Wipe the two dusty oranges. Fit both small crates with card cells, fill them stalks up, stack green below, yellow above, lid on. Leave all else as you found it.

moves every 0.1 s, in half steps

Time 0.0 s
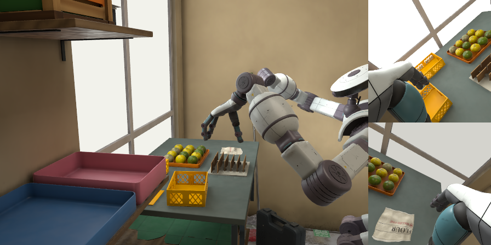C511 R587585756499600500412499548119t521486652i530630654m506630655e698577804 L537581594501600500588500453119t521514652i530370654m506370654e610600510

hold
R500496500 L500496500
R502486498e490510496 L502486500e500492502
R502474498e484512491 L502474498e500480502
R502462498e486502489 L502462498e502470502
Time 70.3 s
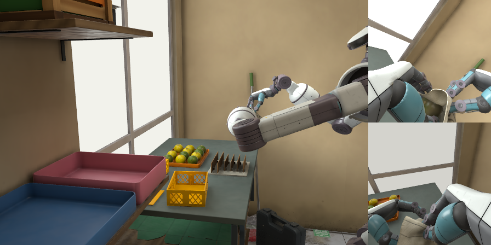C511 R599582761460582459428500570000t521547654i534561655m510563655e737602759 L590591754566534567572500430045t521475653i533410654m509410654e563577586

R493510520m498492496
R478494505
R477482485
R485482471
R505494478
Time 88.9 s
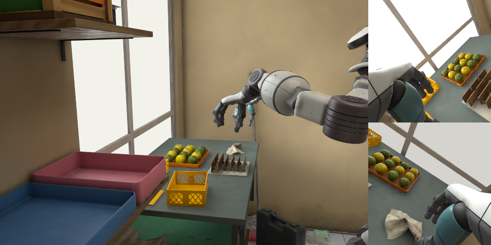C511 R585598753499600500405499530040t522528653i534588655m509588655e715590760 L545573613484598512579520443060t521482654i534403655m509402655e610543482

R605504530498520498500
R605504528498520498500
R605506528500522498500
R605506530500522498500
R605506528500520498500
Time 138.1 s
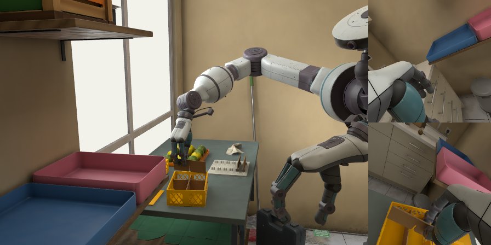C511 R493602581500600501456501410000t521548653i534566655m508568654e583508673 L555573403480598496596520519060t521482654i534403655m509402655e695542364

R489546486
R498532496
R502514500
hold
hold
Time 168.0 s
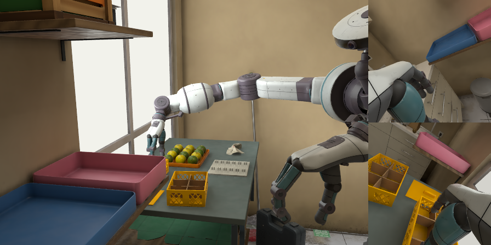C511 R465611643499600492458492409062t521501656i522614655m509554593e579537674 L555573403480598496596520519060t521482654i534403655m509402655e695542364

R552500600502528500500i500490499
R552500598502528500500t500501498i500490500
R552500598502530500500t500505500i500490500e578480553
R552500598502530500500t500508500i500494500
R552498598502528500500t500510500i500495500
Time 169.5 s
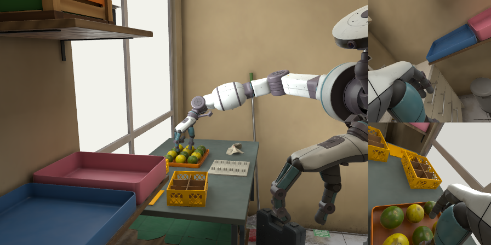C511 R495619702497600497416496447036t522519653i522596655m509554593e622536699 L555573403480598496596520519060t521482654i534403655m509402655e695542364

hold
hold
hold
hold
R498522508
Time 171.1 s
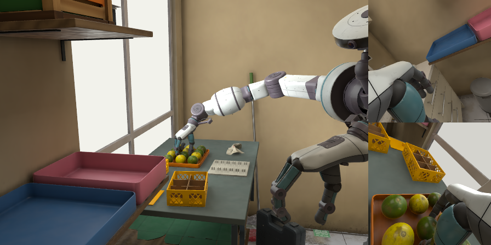C511 R495629704496600498415496447032t521522654i522594655m509554593e619538698 L555573403480598496596520519060t521482654i534403655m509402655e695542364

Rt500503499m500500499
Rt501508499i501491499m500500497
Rt501513498i502486498m500499496
Rt501514498i502486497m500500496
Rt501516497i502485497m500500496
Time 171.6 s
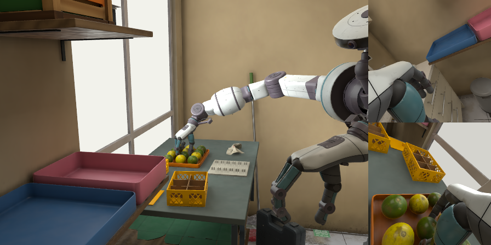C511 R495630704496600498415496447029t522523653i522591655m509554589e619538698 L555573403480598496596520519060t521482654i534403655m509402655e695542364

Rm500500496
R500502500m500500496
Rt501515498m500500496
R500494500
R500472500m500500496
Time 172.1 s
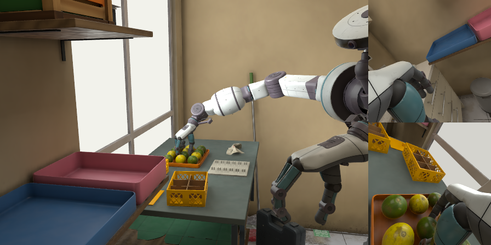C511 R495629704496600498415496447028t522523653i522590654m509554583e619538698 L555573403480598496596520519060t521482654i534403655m509402655e695542364

R498444498
R496416492
R491402482m500501498
R478418455500502500500
R463446429
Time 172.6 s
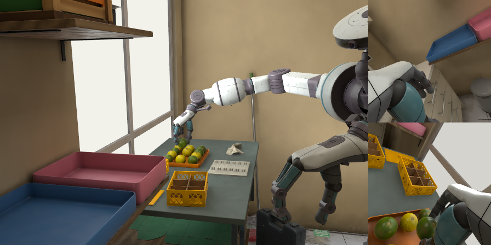C511 R492609697496600498415495448029t522523653i522590654m509555579e623533699 L555573403480598496596520519060t521482654i534403655m509402655e695542364

R451474410
R448486402
R448496402500502500500
R450496400
R450494402
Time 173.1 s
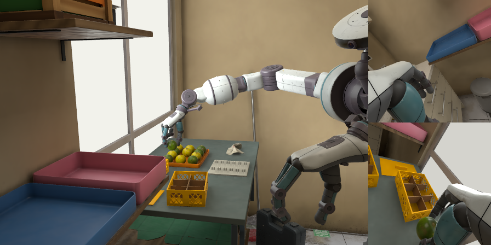C511 R479606672496600498414496449029t522523653i522590654m509555579e612528695 L555573403480598496596520519060t521482654i534403655m509402655e695542364

R450494402
R450496402500502500500
R450496400
R450496402
R452498406
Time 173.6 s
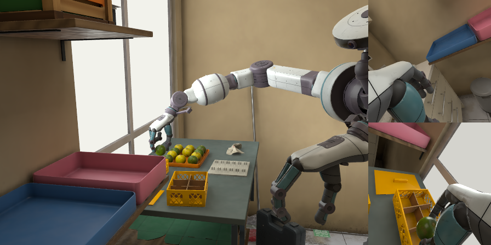C511 R465605647497600498414496449029t522523653i522590654m509555579e597523686 L555573403480598496596520519060t521482654i534403655m509402655e695542364

R455504416
R465512431500502500500
R478526457
R491530482
R498522496
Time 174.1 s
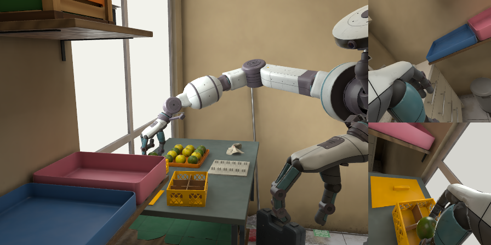C511 R459610635497600498413497450029t522523653i522590654m509555579e586522678 L555573403480598496596520519060t521482654i534403655m509402655e695542364

hold
R502500500
hold
hold
hold
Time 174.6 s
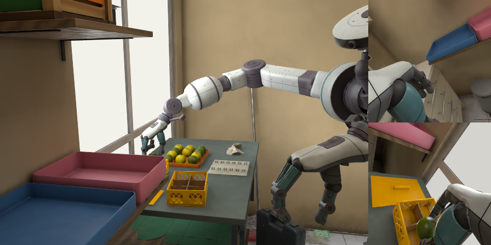C511 R459611634497600498414496450029t522523653i522590654m509555579e586522679 L555573403480598496596520519060t521482654i534403655m509402655e695542364

R498514500500500502500t501513498i501488498m500501500
R496526500t501512498i501490498
R496534500t501511499i501491499
R498530500t501510499
R500530500i501491499
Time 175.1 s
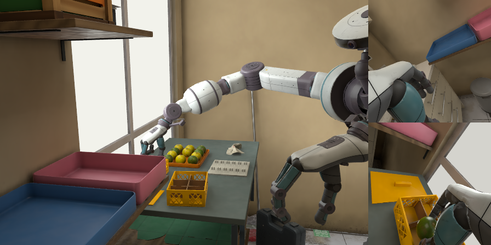C511 R458618635496600498414496450030t522523653i522591655m509556579e584525678 L555573403480598496596520519060t521482654i534403655m509402655e695542364

R502522500t500509499
R502514500i501491499
R502510502
Rt501509499
hold
hold
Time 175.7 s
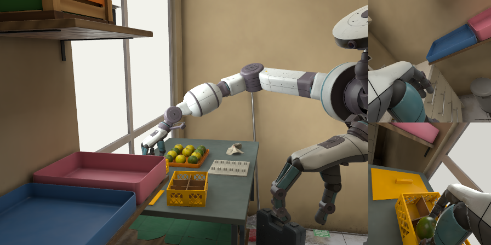C511 R459621635496600498414495450030t522523654i522591655m509556579e584527678 L555573403480598496596520519060t521482654i534403655m509402655e695542364

Rt500504499i500496499
Rt499500500i500500501
Rt500499500i500501500
hold
Rt500499500i500501499
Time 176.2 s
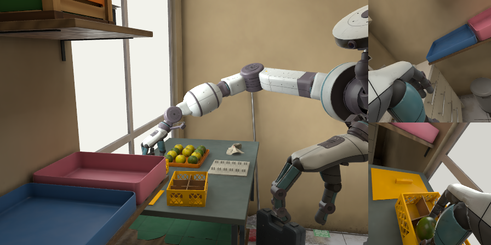C511 R459621635496600498414495450033t521521654i522593655m509556579e584527678 L555573403480598496596520519060t521482654i534403655m509402655e695542364

Ri500501500
Rt501498500i500502500
hold
hold
R500498498t500499500
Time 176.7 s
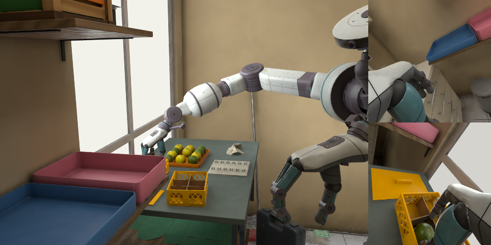C511 R458621635496600498414495450034t521521653i522595655m509556579e584527678 L555573403480598496596520519060t521482654i534403655m509402655e695542364

R500482500
R502456502
R511436516500498500500m500499503
R530432541t500501500i500499500m500499507
R547448568m500500507
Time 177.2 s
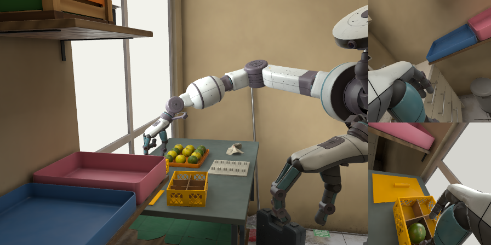C511 R462608640495600498414495449034t521520653i522595655m509555584e589522681 L555573403480598496596520519060t521482654i534403655m509402655e695542364

R559474586m500500508
R565498593t500501500m500500507
R564508595500498498500m500499506
R563506592
R565504593
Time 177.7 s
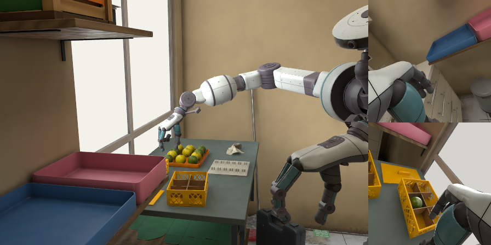C511 R477607661496600498414495448033t521521653i522594655m509554592e608526693 L555573403480598496596520519060t521482654i534403655m509402655e695542364

R567504593
R567504593500498500500
R565504593
R562504594
R562506594500498498500
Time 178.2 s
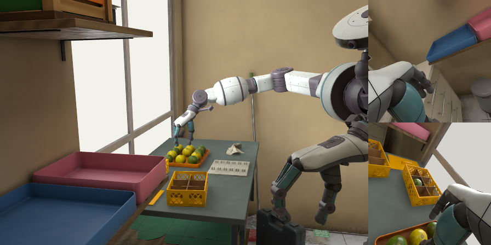C511 R496609688495600498415495448033t521521653i522594655m509554592e627531700 L555573403480598496596520519060t521482654i534403655m509402655e695542364

R565506593
R565504593
R565504593
R559512584
R549526572500498498500
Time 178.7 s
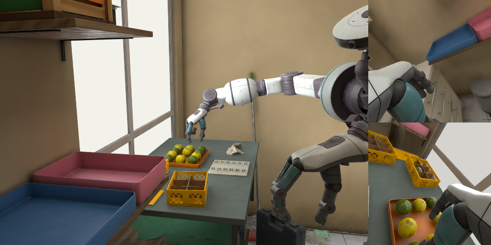C511 R512611711496600498415495447033t521521653i522594655m509554592e640537704 L555573403480598496596520519060t521482654i534403655m509402655e695542364

R534534549
R517540527
R506534508
R500516502
hold
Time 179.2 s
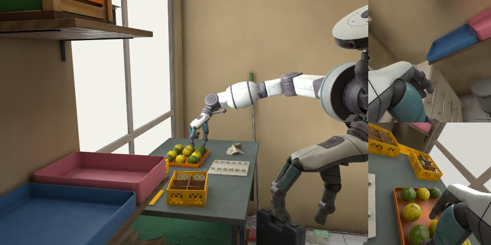C511 R515618716497600498416496446033t521521653i522594655m509554592e641538704 L555573403480598496596520519060t521482654i534403655m509402655e695542364

hold
hold
R502518500500502500500t500498500i500502500
R504534500
R504546500
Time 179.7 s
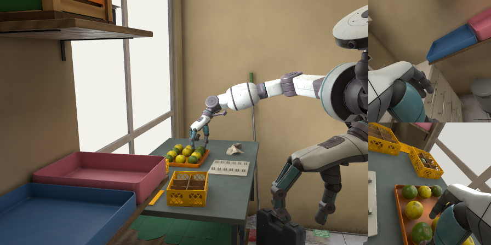C511 R516622716497600498415496447035t521520653i522596655m509554593e641538704 L555573403480598496596520519060t521482654i534403655m509402655e695542364

R502544500
R502538498
R500528498
R500514500
hold
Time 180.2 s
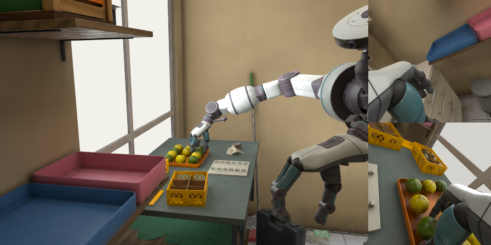C511 R516629716497600498415496447035t521520653i522596655m509554593e638538703 L555573403480598496596520519060t521482654i534403655m509402655e695542364

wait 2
R500500500t500504500i500496500
Rt500506500i500495500
Ri500495500
Rt500501500i500498500
Rt501505499i501493499m500500499
Rt501511498i502488498m500500496
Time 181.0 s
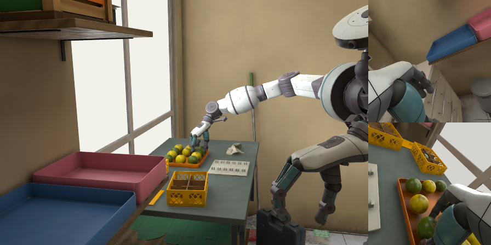C511 R516629716497600498415496447030t521523653i522592655m509554592e638538703 L555573403480598496596520519060t521482654i534403655m509402655e695542364

Rt501515497i502485497
Rm500500496
Rt501514498i502486498m500500496
R500500500m500500496
Rm500500496
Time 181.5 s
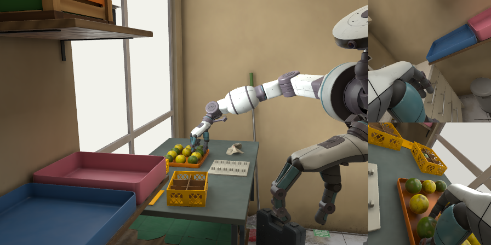C511 R516629716497600498415496447028t521525653i522591655m509554585e638538703 L555573403480598496596520519060t521482654i534403655m509402655e695542364

hold
R500484500m500500496
R500456500
R496424496m500500497
R491402486m500501498
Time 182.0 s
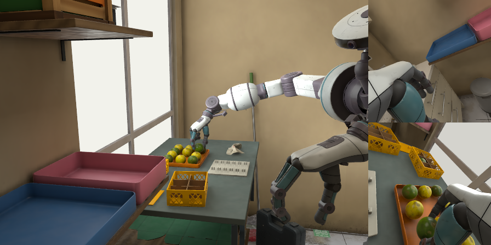C511 R516619716496600498415496447028t521525653i522591655m509554580e641538704 L555573403480598496596520519060t521482654i534403655m509402655e695542364

R475408467500502500500
R452434442
R433464421e456482490
R425486411
R425496411500502500500
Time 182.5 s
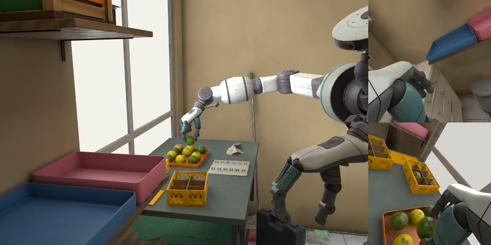C511 R501607698497600498415496448028t521525653i522591655m509555579e635534703 L555573403480598496596520519060t521482654i534403655m509402655e695543364

R427494411
R429496411
R427496409e431486479
R425496409e429490475
R425496411500502500500e427488471
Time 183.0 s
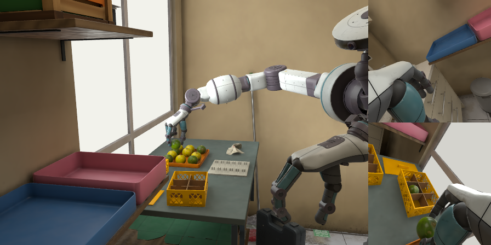C511 R483606675497600498414496448028t521525653i522591655m509555579e617529697 L555573403480598496596520519060t521482654i534403655m509402655e695543364

R425494411e425478465
R427496411500502502500e425482463
R433498415e427484461
R441506426
R456520446
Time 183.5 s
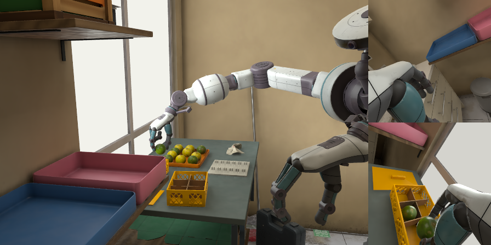C511 R465606654497600498414496449028t521525653i522591655m509555579e597524687 L555573403480598496596520519060t521482654i534403655m509402655e695542364

R475530471
R490528490
R500516500
hold
hold
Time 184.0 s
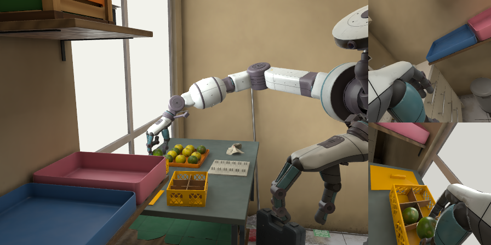C511 R463610652496600498414496449028t521525653i522591655m509555579e593526685 L555573403480598496596520519060t521482654i534403655m509402655e695542364

hold
hold
R500514500500502500500
R500528500t502511498i501489498m500501499
R500538500t502510498i501490498
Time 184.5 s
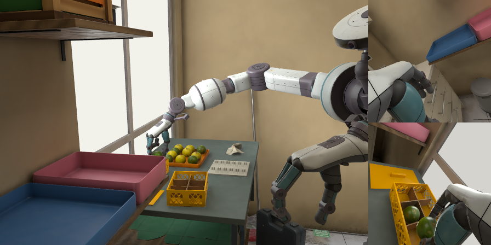C511 R463614652496600498413496450029t522524653i522591655m509556579e593526684 L555573403480598496596520519060t521482654i534403655m509402655e695542364

R500536500i500491499
R500528500t501509499
R502522500i500492499
R502514500t500508499i501492499
R502510500
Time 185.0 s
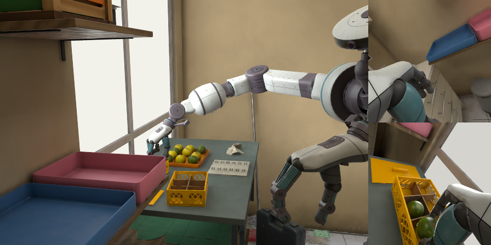C511 R463620652496600498413496450029t522524653i522591655m509556578e592529684 L555573403480598496596520519060t521482654i534403655m509402655e695542364

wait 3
Rt500506499i501494499
Rt500502500i500498500
Rt500499500i500501500
hold
Rt500499500i500501500
Rt500499500
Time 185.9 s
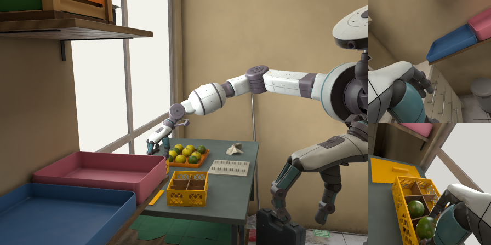C511 R463621652496600498413496450032t522523653i522593655m509556578e591529684 L555573403480598496596520519060t521482654i534403655m509402655e695542364

Rt500498500i499502500
hold
Ri500502500
R500498500t501498500
R500494500
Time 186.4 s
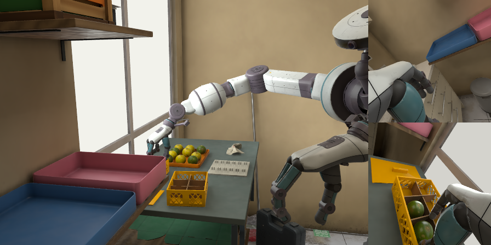C511 R463620652496600498413495450034t522521653i521595655m509556578e592529684 L555573403480598496596520519060t521482654i534403655m509402655e695542364

R502470502
R508444506i500499500
R529430521t499500500m500500501
R557440540500498498500t499501500m500499506
R580466559m500498509
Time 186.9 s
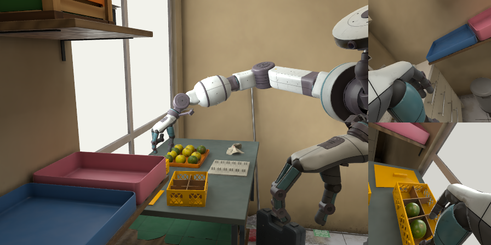C511 R471607657496600498414496450034t522521653i521594655m509555582e600525689 L555573403480598496596520519060t521482654i534403655m509402655e695542364

R590492565498496498500m500498509
R593510570m500500507
R594512568500498498500m500500505
R592508568500498498500m500500504
R592510566
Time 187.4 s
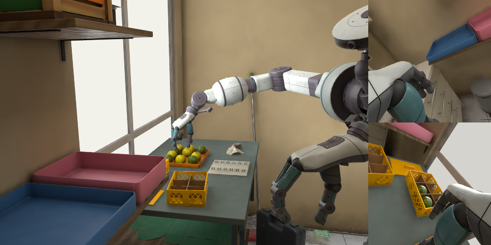C511 R492609673497600498415496448033t522521653i521594655m509554592e624530700 L555573403480598496596520519060t521482654i534403655m509402655e695542364

R580520557500498498500
R564532546500498498500
R537540527
R516540513
R502526502
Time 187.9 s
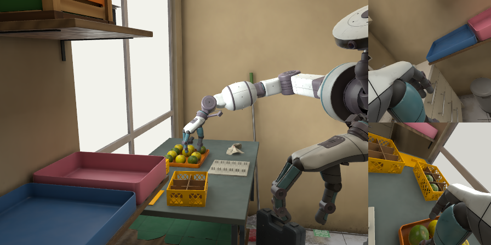C511 R506616683497600498415497447033t522521653i521594655m509554593e637536703 L555573403480598496596520519060t521482654i534403655m509402655e695542364

R500510500
hold
hold
R500516500t500499500i500501500
R500534500500498500500t500498500i500502500
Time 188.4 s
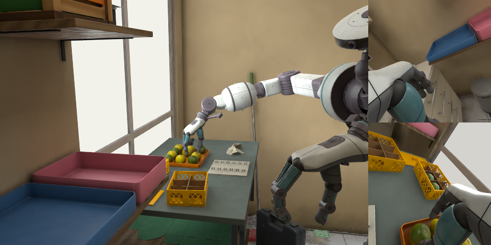C511 R506618683497600498415497447033t522521653i521595655m509554593e637536703 L555573403480598496596520519060t521482654i534403655m509402655e695542364

R502544500
R500542500
R502536500
R500528500
R500516500
